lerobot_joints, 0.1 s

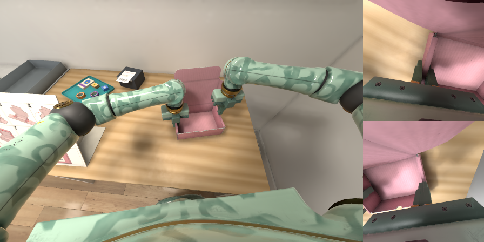R joints 88 48 -90 106 110 -100 87, 488 -225 89, 1 0 -100, 3 -100 0, 0. L joints 78 7 -87 81 101 -105 109, 480 -16 30, 0 0 -100, 3 -100 0, 9. Torso joints 267. Base. Head -6 57. Camera 166 -8 529, 55 -6 -83, -11 -99 0
{"right_j1.pos": 88.2, "right_j2.pos": 47.7, "right_j3.pos": -90.1, "right_j4.pos": 105.6, "right_j5.pos": 109.8, "right_j6.pos": -100.0, "right_j7.pos": 87.4, "right_grip.pos": 0, "left_j1.pos": 77.9, "left_j2.pos": 7.2, "left_j3.pos": -87.1, "left_j4.pos": 81.3, "left_j5.pos": 100.8, "left_j6.pos": -104.9, "left_j7.pos": 109.0, "left_grip.pos": 8, "t1.pos": 267.3, "forward.pos": 0.0, "left.pos": 0.0, "turn_left.pos": 0.0, "pan.pos": -6.5, "tilt.pos": 56.5}

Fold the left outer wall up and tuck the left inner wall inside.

{"right_j1.pos": 88.8, "right_j2.pos": 47.3, "right_j3.pos": -90.9, "right_j4.pos": 105.5, "right_j5.pos": 109.9, "right_j6.pos": -99.5, "right_j7.pos": 94.2, "right_grip.pos": 0, "left_j1.pos": 77.9, "left_j2.pos": 5.7, "left_j3.pos": -85.2, "left_j4.pos": 74.8, "left_j5.pos": 100.5, "left_j6.pos": -104.6, "left_j7.pos": 97.2, "left_grip.pos": 6, "t1.pos": 267.3, "forward.pos": 0.0, "left.pos": 0.1, "turn_left.pos": 0.0, "pan.pos": -6.5, "tilt.pos": 56.5}
